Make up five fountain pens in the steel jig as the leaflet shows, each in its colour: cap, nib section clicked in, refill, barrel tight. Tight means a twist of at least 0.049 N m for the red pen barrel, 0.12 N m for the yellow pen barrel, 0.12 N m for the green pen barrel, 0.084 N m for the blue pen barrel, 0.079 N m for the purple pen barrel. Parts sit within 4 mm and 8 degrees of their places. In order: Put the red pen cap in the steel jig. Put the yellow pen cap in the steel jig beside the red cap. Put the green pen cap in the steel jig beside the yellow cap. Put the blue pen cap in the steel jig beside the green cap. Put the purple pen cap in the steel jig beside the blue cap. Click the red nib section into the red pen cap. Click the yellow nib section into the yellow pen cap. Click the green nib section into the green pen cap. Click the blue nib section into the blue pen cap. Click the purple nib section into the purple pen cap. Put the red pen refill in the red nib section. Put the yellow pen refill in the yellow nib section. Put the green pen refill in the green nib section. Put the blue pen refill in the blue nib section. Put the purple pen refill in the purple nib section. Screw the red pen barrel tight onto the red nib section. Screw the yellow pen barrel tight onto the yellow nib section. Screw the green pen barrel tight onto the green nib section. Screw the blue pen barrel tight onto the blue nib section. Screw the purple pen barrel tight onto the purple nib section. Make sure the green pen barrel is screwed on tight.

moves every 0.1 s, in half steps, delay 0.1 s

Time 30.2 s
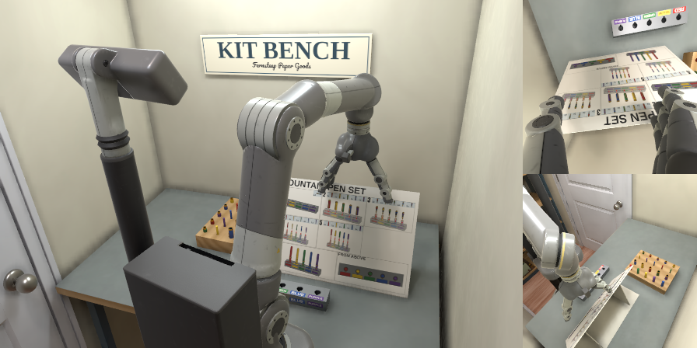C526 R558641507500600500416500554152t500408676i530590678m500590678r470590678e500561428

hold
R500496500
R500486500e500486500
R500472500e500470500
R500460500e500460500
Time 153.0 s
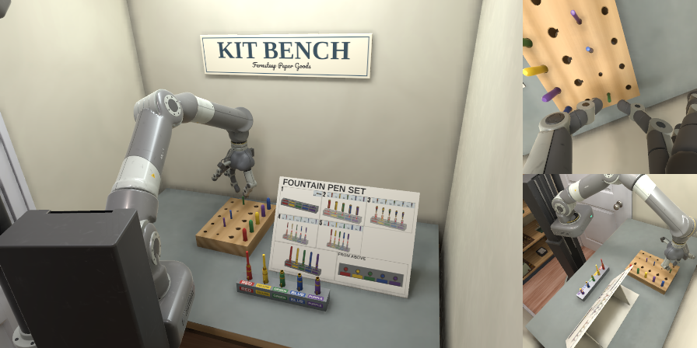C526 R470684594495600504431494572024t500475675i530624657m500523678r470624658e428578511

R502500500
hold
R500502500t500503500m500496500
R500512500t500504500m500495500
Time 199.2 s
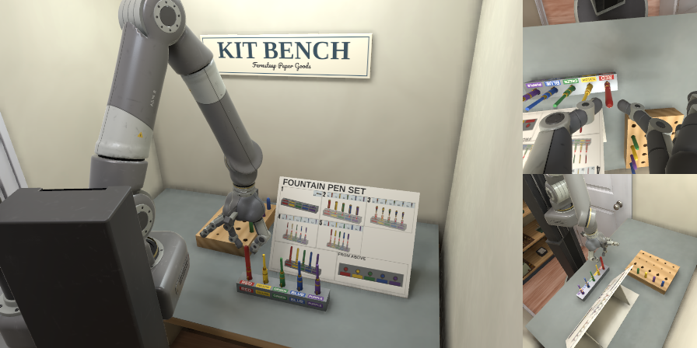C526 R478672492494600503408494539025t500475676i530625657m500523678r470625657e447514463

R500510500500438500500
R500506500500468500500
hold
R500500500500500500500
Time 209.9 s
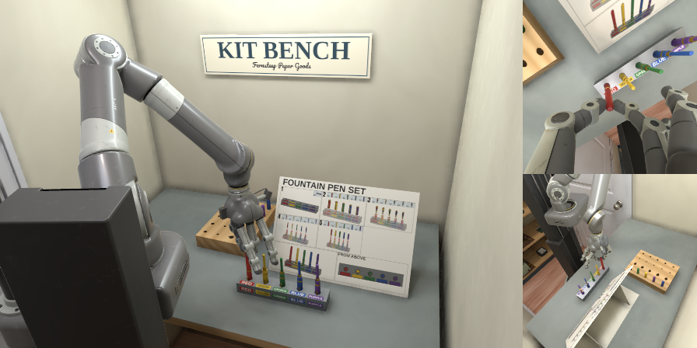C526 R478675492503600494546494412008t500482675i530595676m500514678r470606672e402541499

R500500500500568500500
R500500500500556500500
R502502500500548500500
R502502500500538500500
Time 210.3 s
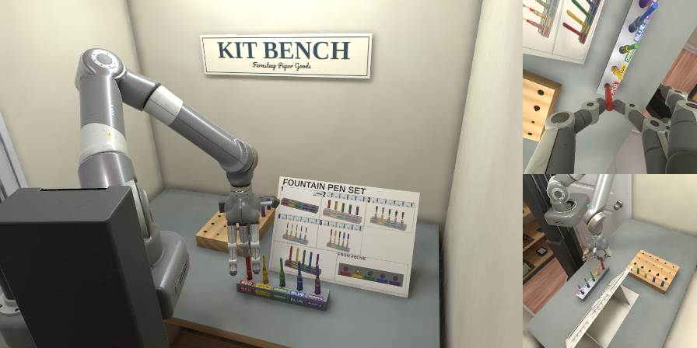C526 R478675492499600493494493400008t500482675i530595676m500514678r470606672e398549504

R500500498500528500500t500511496m500482492
R500500498500516500500t500512495m500480491
R502500498500506500500t500513495m500479491
hold
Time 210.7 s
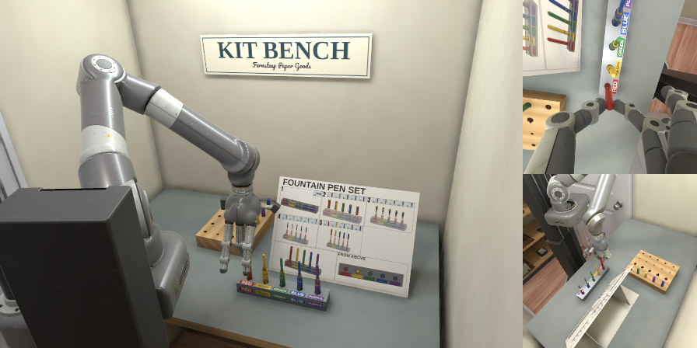C526 R478675492498600494472493404008t500482675i530595676m500514678r470606672e397552505

hold
Rm500480491
Rt500506498m500490496r500501499
Rt500499500m500500501r500501500
Rt500498500m500502500r500501500
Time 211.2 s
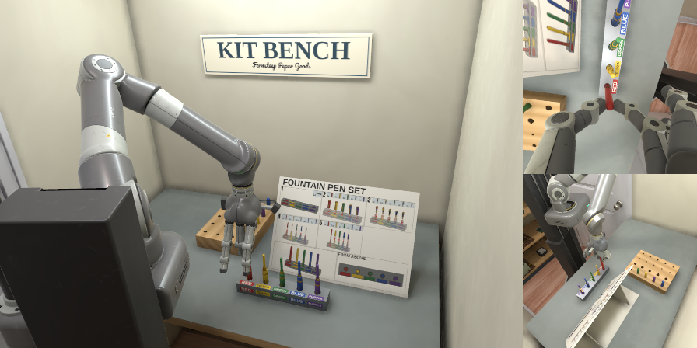C526 R478675492498600494472494404009t500482676i530595676m500514678r470605672e398552505

hold
R500502500
hold
hold
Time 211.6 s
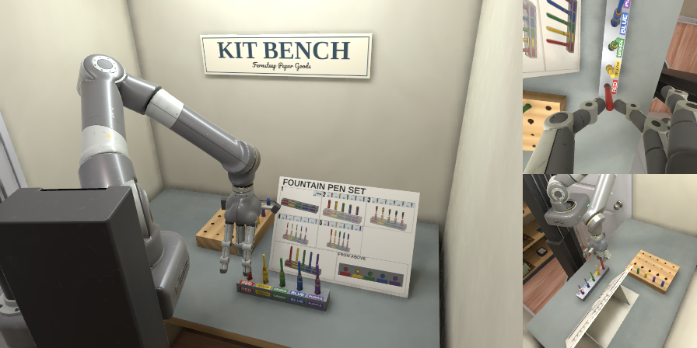C526 R478675492498600494472493404013t500480676i530595676m500516678r470606672e398552505

Ri500508496m500499500r500504497
Rt500505500i500530481m500495500r500519485
R500502500
Rt500501500m500497499
Rt500503498i500502498m500492496r500507494
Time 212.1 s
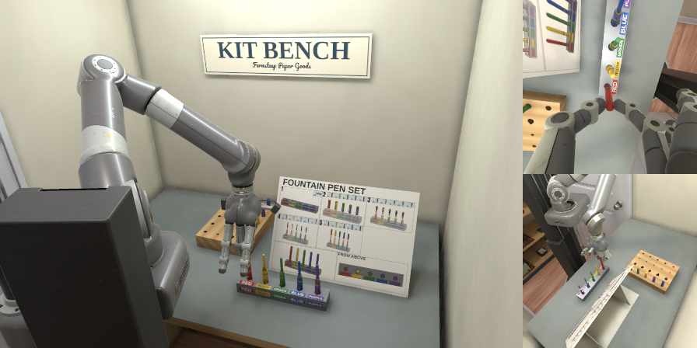C526 R478675492498600494471493404011t500481676i530614666m500516679r470613667e398552506

R500500500500492500500t500506497i500493505m500487494r500499501
R500500500500482500500t500508496i500492506m500487494r500494504e500498498
R500500500500480500500t500509497i500492506m500487495r500493506
R500500500500484500500t500508497i500492505r500493505
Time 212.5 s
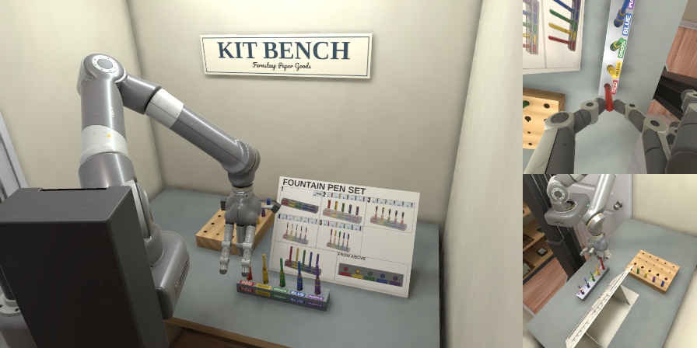C526 R478675492498600494476493403009t500482676i530618662m500514678r470618663e398552505

R500500500500490500500i500492505r500492505
Ri500492505r500492505
Ri500492505r500493504
Ri500492504r500493504
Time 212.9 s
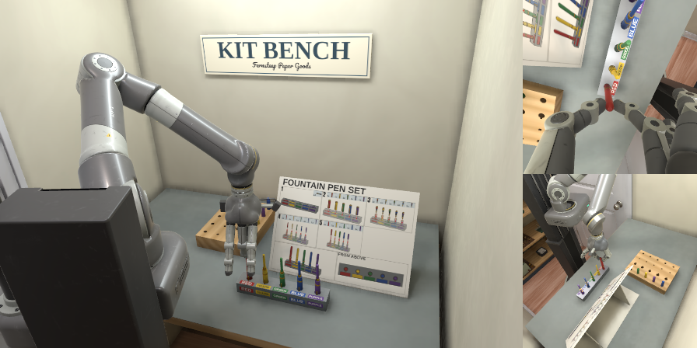C526 R478676491499600493486493401009t500482675i530608669m500514678r470607670e398551505

Rt500506498i500495503m500490496r500496502
R500498500t500502499i500502499m500497499r500501499
Rt500499500i500505497m500501500r500504498
R500498500t500498500m500502500r500504498
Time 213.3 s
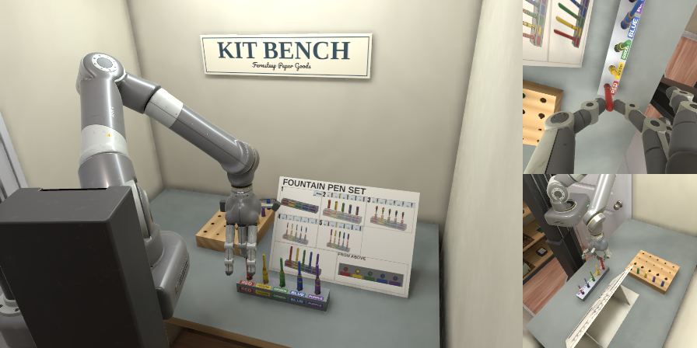C526 R478675492499600493486493401009t500482675i530601673m500514678r470601674e398551505

R500496500t500497500m500503500
R500484500t500496500m500504500
R500470500t500490500i500509495m500510500r500510494
R496458502500496500500t500493500i500511493r500514490
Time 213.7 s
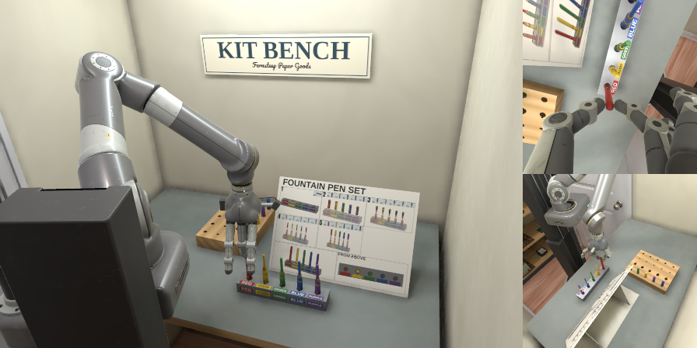C526 R478674492499600494486493401016t500479675i530606670m500518678r470605671e397550504

R491454509500490500500t500495500i500511492
R473468530500474500500i500510492r500509492
R452486554500458500500r500510492
R434502574498436500500
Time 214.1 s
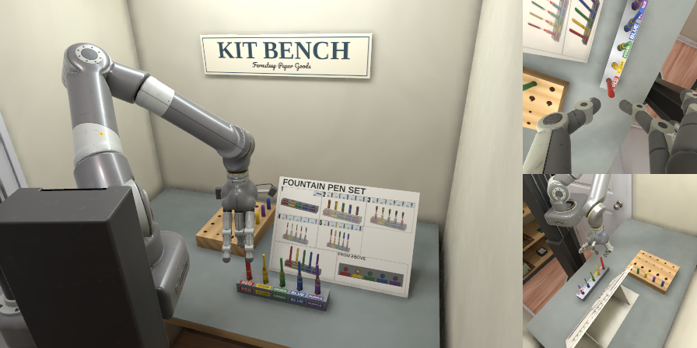C526 R476666493499600494492494401031t500472676i530617662m500526678r470615665e392543498

R427510587498416500500i500503498
R435514588500408500500r500504496
R445516585500406502500r500503497
R459518580500406502500r500503497
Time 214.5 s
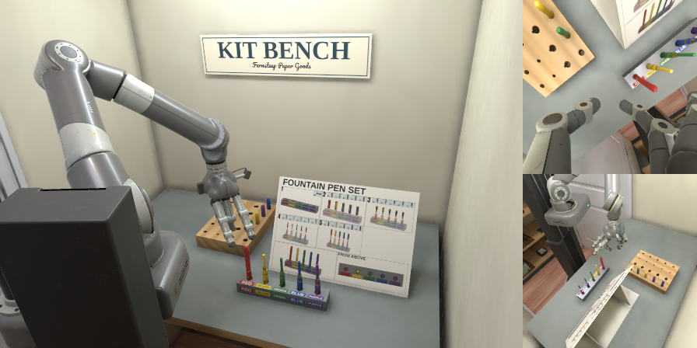C526 R461667512504600494552493415032t500472676i530624657m500527678r470622659e383540490

R470518577502406500500r500505496
R485518578502408500500e531492509
R501518578502406502500r500502498e544498520
R523520580502406502500e565502531
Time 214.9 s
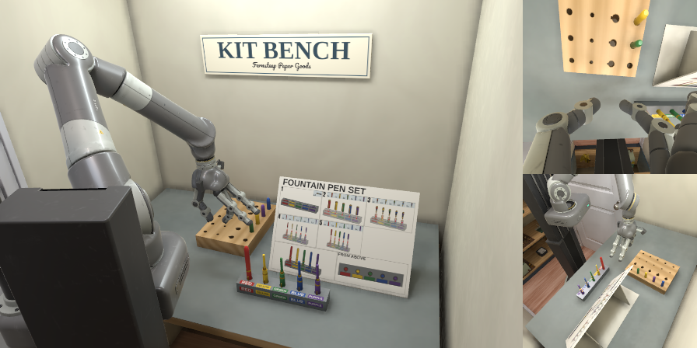C526 R454671530507600497596492472032t500471676i530624657m500527678r470625657e387538490

R547520582502410502500
R575520580502428500500
R597522574502448500500
R601522560502474500500
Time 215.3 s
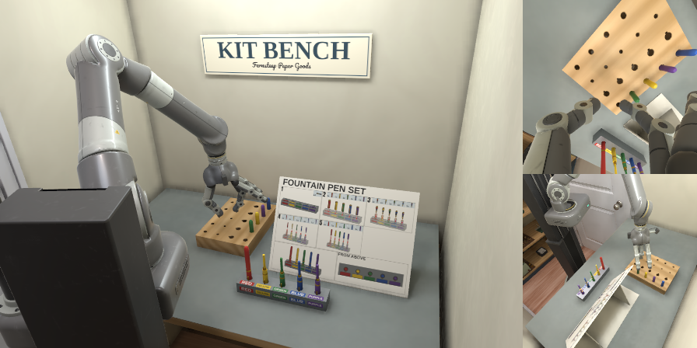C526 R463675548507600502592493538032t500471676i530624657m500527678r470625657e403541499

R592520544
R567516526
R541512513
R520506504502502500500
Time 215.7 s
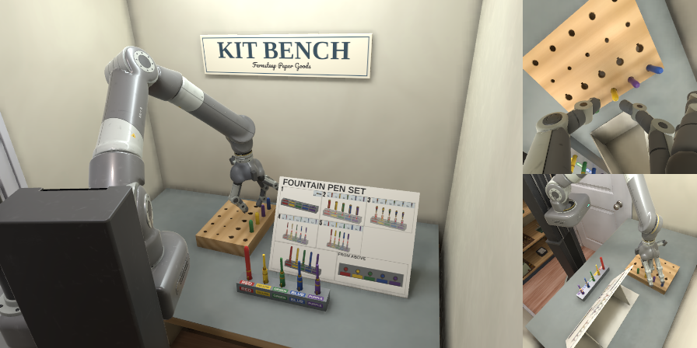C526 R481680559506600502587493549032t500471676i530624657m500527678r470625657e418550507

hold
hold
hold
R500514500t500504500m500495500
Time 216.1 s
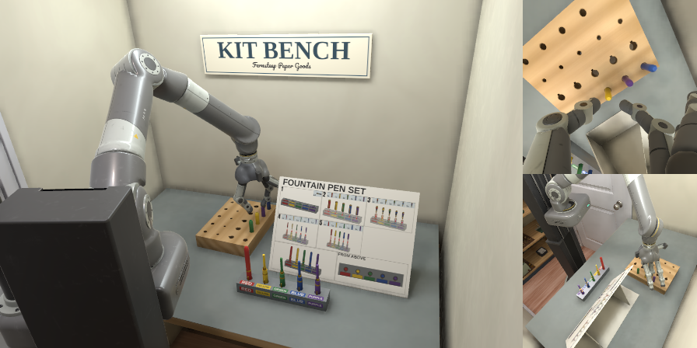C526 R484681560506600503587493548032t500471676i530624657m500527678r470625657e420551508

R500528500m500494500
R500536500t500504500
R500534500t500504501m500494500
R502526498t500504501m500494500
